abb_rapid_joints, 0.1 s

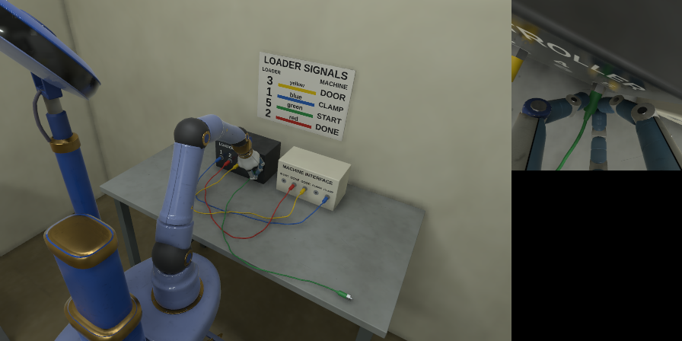R joints -14 22 -4 101 -9 30 110, 624 74 67, 47 -3 -88, -6 -100 0, 10, tips 0 -19 145, 6 6 144, -8 8 144. Torso joints 394. Base. Camera -401 -539 874, 72 43 -55, 53 -85 3
MoveAbsJ [-13.6,22.1,-4.2,100.6,-9.1,30.1,110.1], vmax, fine, tool0;
g_MoveTo 9.7;
Set_thumb [0.0,-18.5,145.0];
Set_index [6.4,6.2,144.3];
Set_middle [-7.7,8.1,143.5];
Set_torso [394.3];
Set_base [0.0,0.0,0.0];

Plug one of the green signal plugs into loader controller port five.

MoveAbsJ [-13.9,20.5,-4.4,102.2,-9.3,30.3,110.3], vmax, fine, tool0;
g_MoveTo 12.1;
Set_thumb [0.0,-19.3,144.7];
Set_index [8.4,7.2,144.3];
Set_middle [-9.7,8.1,143.5];
Set_base [0.0,-0.1,0.0];
